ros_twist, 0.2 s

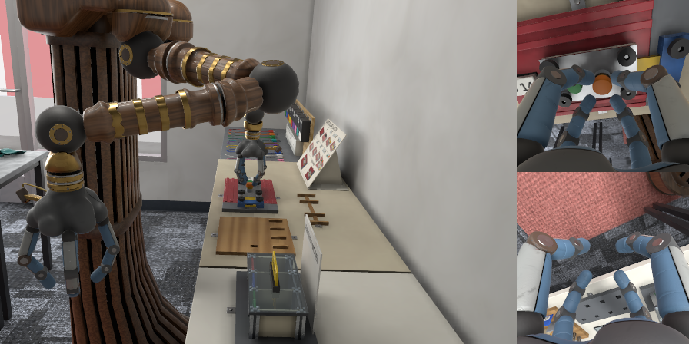R 48 -720 199, 0 0 -100, 94 34 0, 60, tips 0 -40 179, 40 0 179, 0 40 179, -40 0 179. L 402 271 84, 0 0 -100, 59 -81 0, 40, tips 0 30 179, 30 0 179, 0 -30 179, -30 0 179. Base. Camera 349 -1459 644, 5 96 -29, 100 -3 5

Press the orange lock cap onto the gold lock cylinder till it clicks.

right_twist: {linear: {x: 0.000, y: 0.000, z: 0.000}, angular: {x: 0.00, y: 0.00, z: 0.00}}
right_gripper: {position: 0.060}
right_thumb: {thumb_x: 0.000, thumb_y: 0.000, thumb_z: 0.000}
right_index: {index_x: 0.000, index_y: 0.000, index_z: 0.000}
right_middle: {middle_x: 0.000, middle_y: 0.000, middle_z: 0.000}
right_ring: {ring_x: 0.000, ring_y: 0.000, ring_z: 0.000}
left_twist: {linear: {x: 0.003, y: 0.004, z: 0.029}, angular: {x: 0.00, y: 0.00, z: 0.00}}
left_gripper: {position: 0.041}
left_thumb: {thumb_x: 0.000, thumb_y: 0.000, thumb_z: 0.000}
left_index: {index_x: 0.000, index_y: 0.000, index_z: 0.000}
left_middle: {middle_x: 0.000, middle_y: 0.000, middle_z: 0.000}
left_ring: {ring_x: 0.000, ring_y: 0.000, ring_z: 0.000}
cmd_vel: {linear: {x: 0.000, y: 0.000}, angular: {z: 0.00}}
